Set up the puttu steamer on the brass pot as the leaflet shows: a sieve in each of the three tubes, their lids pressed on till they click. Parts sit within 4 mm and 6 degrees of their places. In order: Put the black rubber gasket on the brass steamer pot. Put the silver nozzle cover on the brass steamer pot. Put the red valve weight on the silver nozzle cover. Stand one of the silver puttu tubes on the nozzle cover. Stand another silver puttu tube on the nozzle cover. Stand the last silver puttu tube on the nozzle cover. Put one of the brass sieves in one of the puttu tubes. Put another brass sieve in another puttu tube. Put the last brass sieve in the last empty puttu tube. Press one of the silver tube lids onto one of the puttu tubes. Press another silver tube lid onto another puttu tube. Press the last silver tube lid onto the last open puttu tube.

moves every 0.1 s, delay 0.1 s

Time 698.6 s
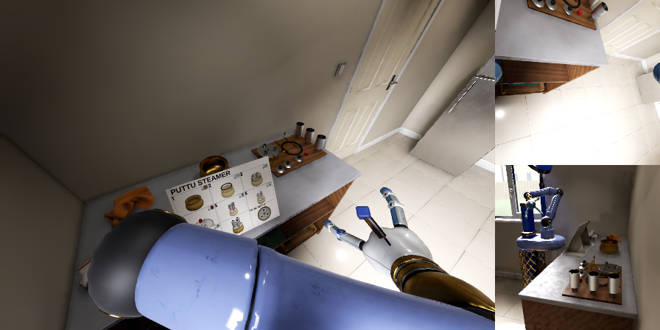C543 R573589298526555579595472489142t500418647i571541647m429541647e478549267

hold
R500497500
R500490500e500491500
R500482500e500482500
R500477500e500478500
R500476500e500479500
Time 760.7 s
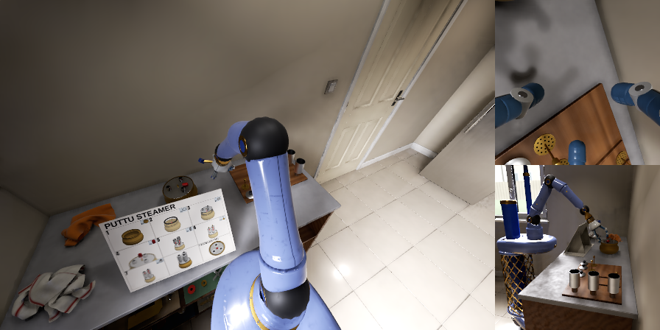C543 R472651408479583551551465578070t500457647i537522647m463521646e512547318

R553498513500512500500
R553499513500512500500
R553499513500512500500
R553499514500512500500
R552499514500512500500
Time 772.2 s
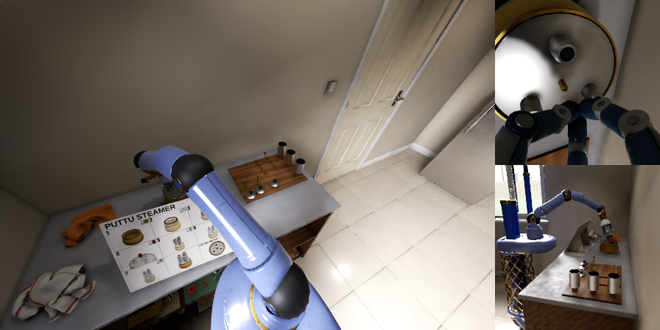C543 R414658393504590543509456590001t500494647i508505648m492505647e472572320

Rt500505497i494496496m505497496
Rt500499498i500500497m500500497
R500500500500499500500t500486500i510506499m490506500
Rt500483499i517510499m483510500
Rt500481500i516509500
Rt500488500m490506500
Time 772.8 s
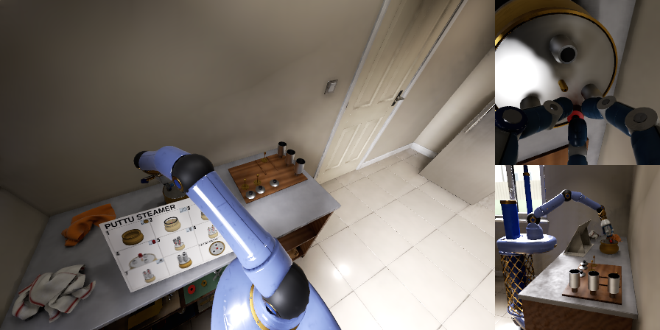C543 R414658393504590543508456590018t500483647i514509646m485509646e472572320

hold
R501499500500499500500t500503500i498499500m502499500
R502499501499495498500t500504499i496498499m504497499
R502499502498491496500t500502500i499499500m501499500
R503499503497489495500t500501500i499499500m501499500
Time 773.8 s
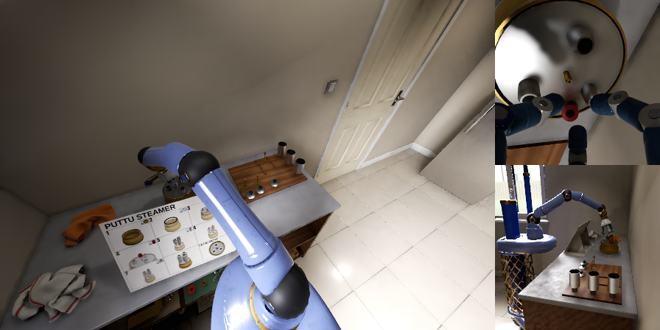C543 R415657395503592539479463590028t500478646i519511645m481511645e475572324

R504499502497486494500
R504499503497486494500
R503499503497486495500
R503500502497487495500
R504499503497487494500
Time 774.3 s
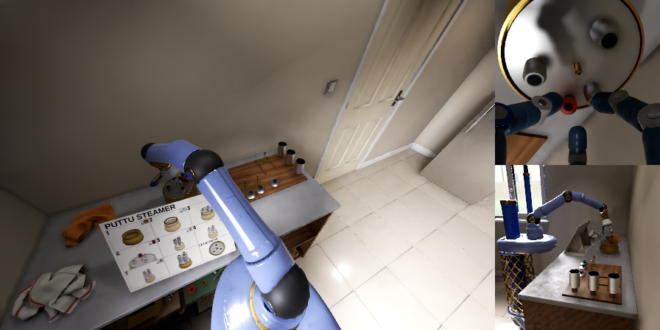C543 R417657396504594534455471584032t500476647i521512647m480512646e477574327

R503499503497486494500e504507508
R503500503497486494500
R504499503497487494500
R503499502497487495500
R503500502497487495500
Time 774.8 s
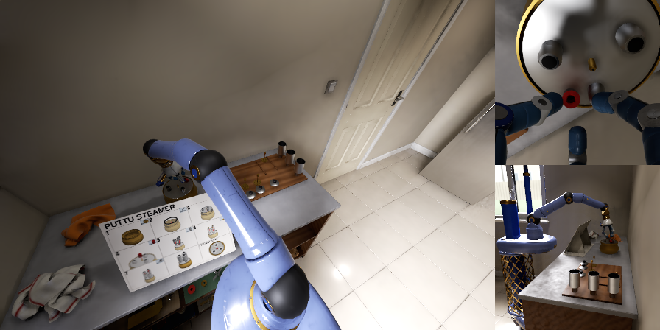C543 R419657397506595529430483569032t500476647i521512647m479512646e478577331

R503500503498489495500
R502499502498491496500
hold
R501500500500498499500
hold
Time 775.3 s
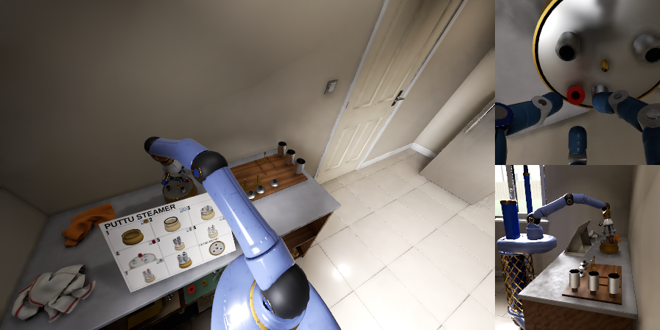C543 R421657398508596526418491556032t500476647i521512647m479512646e479579332

R500500500500500500500
R500501501
R501507503
R501513504
R501515505
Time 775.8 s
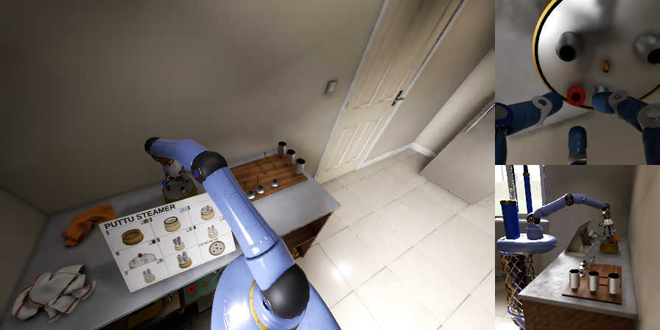C543 R421658399508596527417491556032t500476647i521512647m479512646e478580333

R501514505
R502512505
R502509504t500503500i497498500m502499500
R501506502t500505500i495497500m504498500
R500502501t500505500
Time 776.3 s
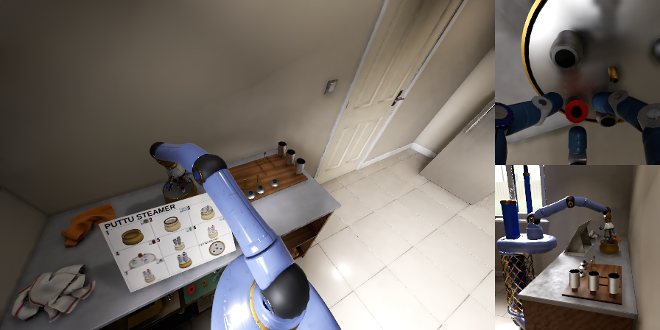C543 R422665401508596527417491556031t500476647i520512647m480512646e478584335

R500500500500499500500t500505500i495497500m504497500
R500499500500498500500t500505500i495497500m504497500
Rt500505500i495497500m504497500
R500499500500499500500t500500499i499499499m504498500
R501500500500498500500t500503498i495497497m503498498
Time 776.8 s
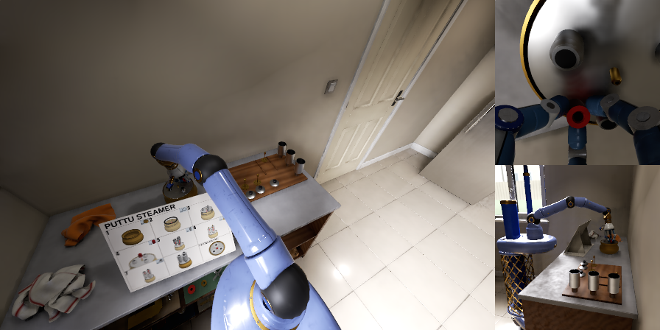C543 R421666402508596527416491554018t500483647i514509648m485509647e478584335

Rt500507497i491494495m507496496
R500500500500499500500t500511495i487492493m511494493
R500499500500499500500t500511495i487492493m512493493
R500495500
R500490500m511493494
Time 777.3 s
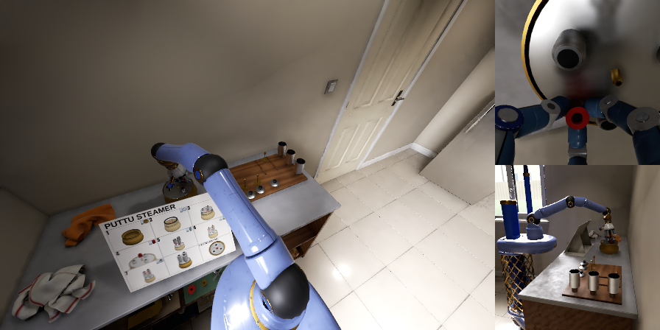C543 R422666402507596527415492552015t500484646i513508647m487508646e478584335

R500485499t500507497i492494496m507496497
R500482500
R501482500
R500485500m507495496
R500491500
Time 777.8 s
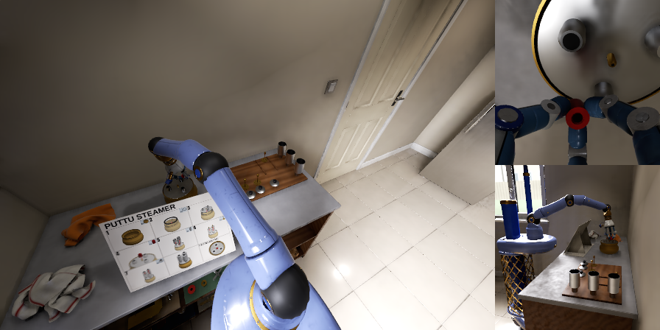C543 R421659402507596527415491552016t500484646i513508647m486508646e479581334

R500496500
hold
hold
R513497506501502501500
R527494513502505503500
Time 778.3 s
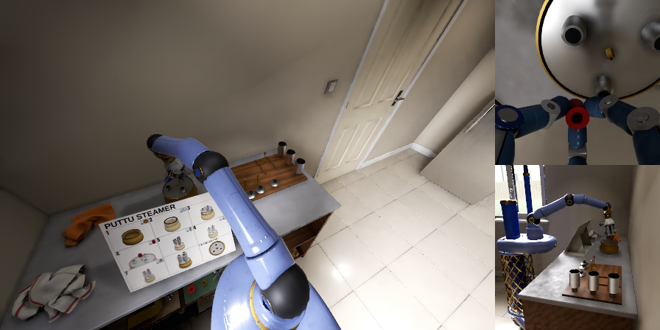C543 R422656402507596527415492552016t500484646i513508647m486508646e479580334

R541495515505507507500t500508497i492492495m508495496
R548499514508508510500e543461496
R548501511509507513500
R545503508509506515500t500510496i490493495m509494495
R544505504508507516500t500511495i489492494m510493494
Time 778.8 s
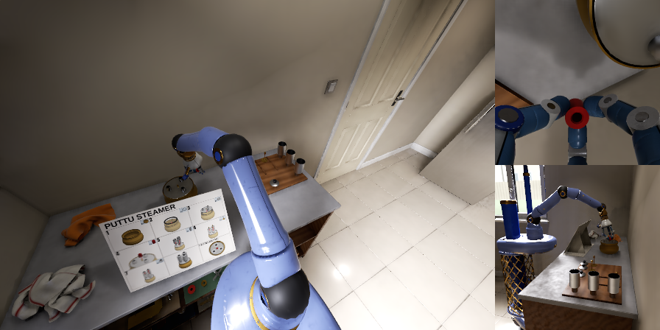C543 R440654409499593536423476559016t500484647i513507647m486508646e497564332

R543506502507507516500
R542507500505508514500
R539508499503508512500t500509496i491493495m508494496
R531507498502507508500t500508497i493494496m506495497
R525505498500507505500t500508496
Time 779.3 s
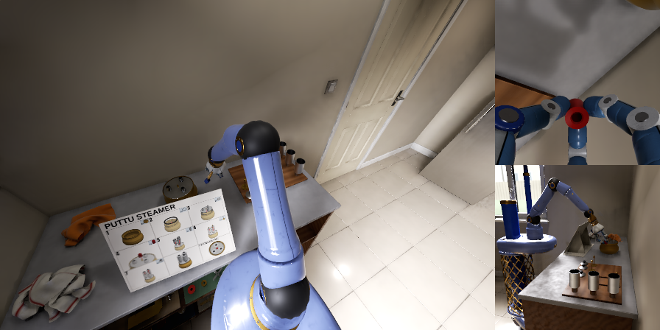C543 R464658411479584550444447564015t500484647i513507647m487508646e510553325

R529507496499510504500m506494496
R539509494498514504500
R544511490497516505500
R545512488497517505500
R541511487497516504500
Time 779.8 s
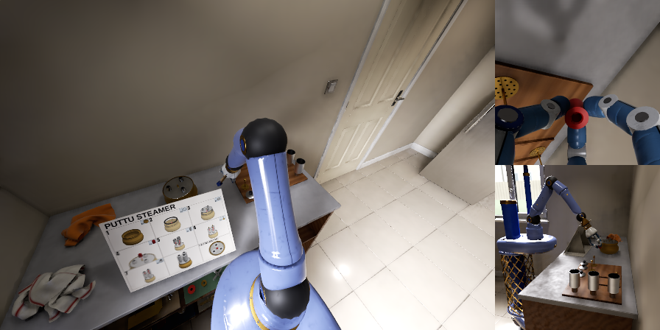C543 R483662408482583553464444575016t500483647i513507647m486507646e513550322

R535510487498514504500
R527507490498511503500
R520506491498509501500
R520507490496510499500
R522508487494513497500
